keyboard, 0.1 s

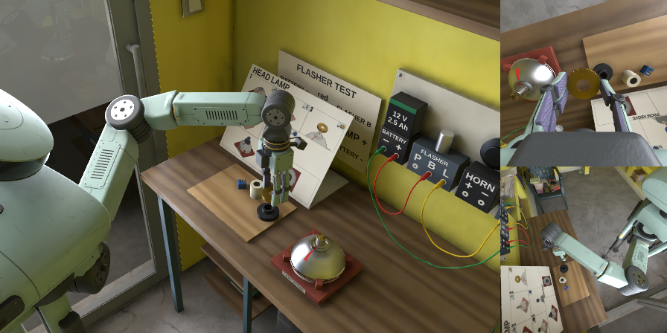R 72 803 888, 0 100 0, -47 0 88, 55. Base. Camera 965, 1 63 78, 100 -1 0

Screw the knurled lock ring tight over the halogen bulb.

> d16 r1 s16 q1 x9
